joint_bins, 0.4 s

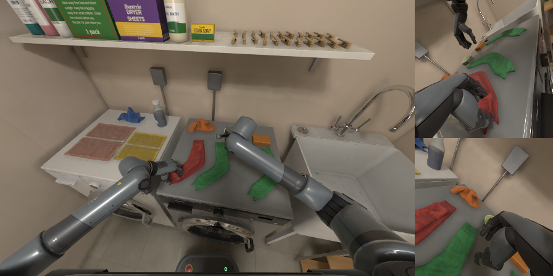R joints 31 36 -43 108 19 -79 54, 599 -109 958, 0 1 -100, 100 2 0, 37, tips 16 20 123, 26 74 125, 6 74 125, -15 74 121. L joints -1 51 -28 124 50 -49 -10, 461 159 869, 7 -9 -99, -63 77 -11, 33, tips 17 -23 123, 26 -71 125, 6 -72 124, -15 -70 121. Torso joints 721. Base. Head 0 46. Camera 130 0 1478, 70 0 -72, 0 -100 0

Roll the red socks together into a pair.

128 128 128 129 128 128 128 100 128 128 128 128 128 128 128 128 128 128 128 128 124 127 130 127 133 139 121 0 130 107 120 127 141 124 128 137 126 128 131 128 128 128 128 128 128 128
